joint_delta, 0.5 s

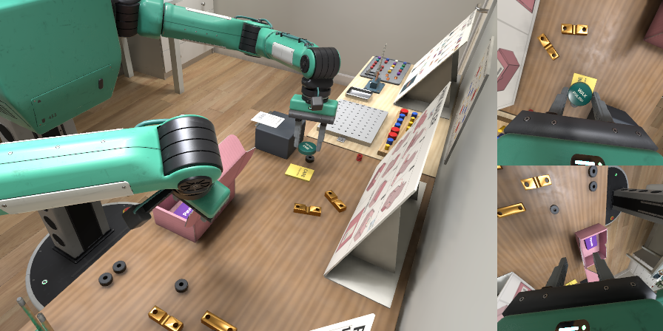R joints 97 36 -95 82 -57 89 -42, 614 -150 193, -33 34 -88, -94 -1 34, 51. L joints 71 41 -65 86 79 -93 -38, 674 250 102, 5 -15 -99, -98 -20 -2, 46. Torso joints 578. Base. Camera 908 -480 632, -38 68 -63, 86 50 2

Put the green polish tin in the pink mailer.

R500499500498500501499500 L455565507766519487675492 B500500500
